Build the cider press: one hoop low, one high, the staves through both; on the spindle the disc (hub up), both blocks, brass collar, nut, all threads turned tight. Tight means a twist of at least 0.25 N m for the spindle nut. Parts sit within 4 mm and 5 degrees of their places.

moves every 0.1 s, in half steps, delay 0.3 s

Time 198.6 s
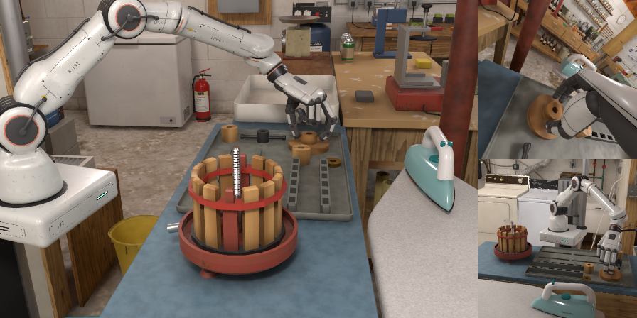C522 R553622595508600496591491460061t521525677i533608678m509608678r486557594l470556585e429529556

Rt500505500i500495500m500494500
Rt500499500i500495500m500494500
Ri500495500m500494500
Ri500495500m500494500
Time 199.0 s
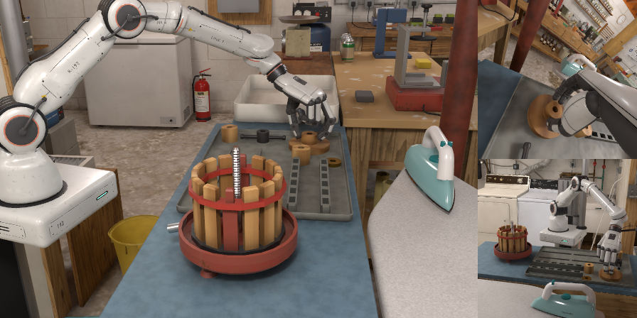C522 R552622595508600496591491460048t521532677i533602678m509602678r486557594l470556585e429529556

Ri500495500m500494500
Ri500495500m500494500
Rt500505499i500499499m500498499
Rt501513498i500497499m500497498r500501497l500500497
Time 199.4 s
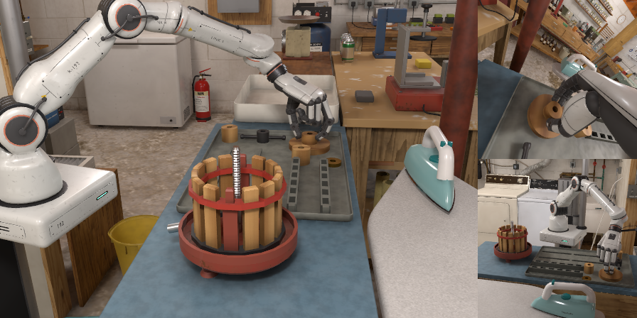C522 R552622595508600496591491460043t521531677i533596678m509594678r486557594l470556585e429529556

Rt501520496i499494498m500494497r500500496l500500496
R498494499t501520496i499492498m499491497r500500496l501500496
R498478499t501519496i499490498m499490497r500500496l501501496
R497458497r500500496
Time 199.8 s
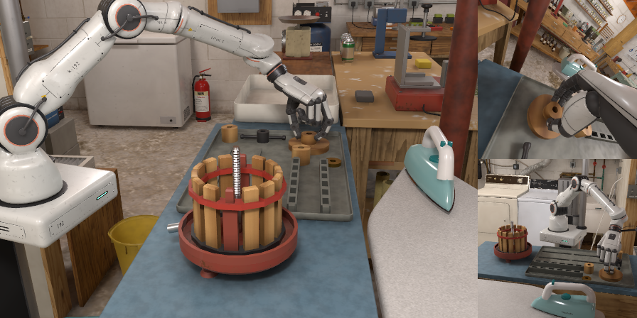C522 R552622595508600496591491460039t521533677i534595678m509593678r486557591l470556582e429529556

R493436490t501519496r500501496l501501497
R488426479500498500500r500501496l500501497
R480430453
R469444429500496500500i498492498r499501496l500501497
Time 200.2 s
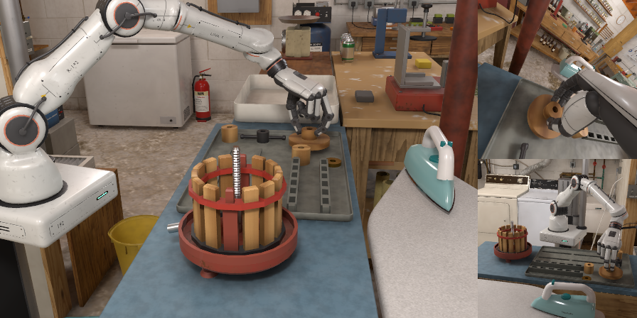C522 R552615594508600496591491460038t521533677i534593678m508592678r486557586l470557578e428526554

R463456413501496503500
R459458407501496503500r499501497l500501497
R458460404500496500500
R457458401500494500500r500502498
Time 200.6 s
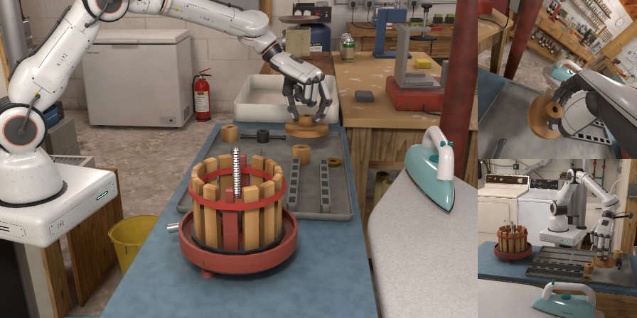C522 R547602580508600497592491462038t521533677i534594678m508592678r486558582l470558574e419515545

R458460404499494502500
R458458399499496502500
R456460403499496502500
R457460406499496502500
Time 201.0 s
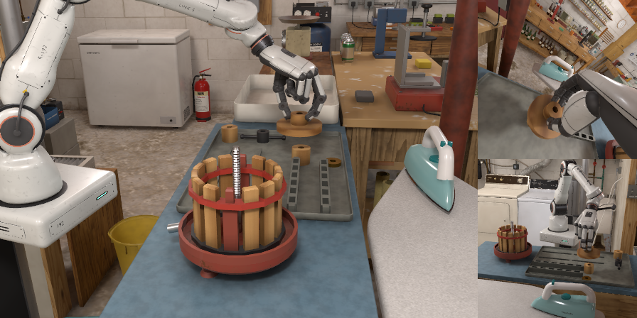C522 R539594559509600497594491467038t521533677i534594678m508592678r486560580l469559572e406505534

R457458401499496502500
R457458401499496502500
R458460404499496502500
R458460404500496500500
